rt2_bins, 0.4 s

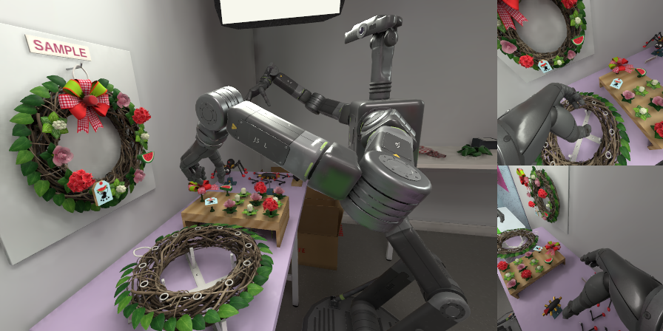R 500 -290 377, -21 43 -88, 90 43 0, 96, tips 15 -12 123, 21 106 124, 4 106 125, -13 107 122, -28 104 102. L 446 406 217, -6 -38 -92, -100 10 2, 42, tips 15 -18 125, 24 -75 126, 6 -76 125, -10 -40 66, -21 -39 59. Base. Camera 170 911 404, 31 -91 -27, -95 -30 -7

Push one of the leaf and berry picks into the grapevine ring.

0 129 127 128 128 128 128 0 128 128 128 128 128 128 128 128 128 128 128 128 128 128 128 166 14 104 135 124 80 144 128 128 128 128 128 128 128 128 128 128 128 128 128 128 128 128 128 128
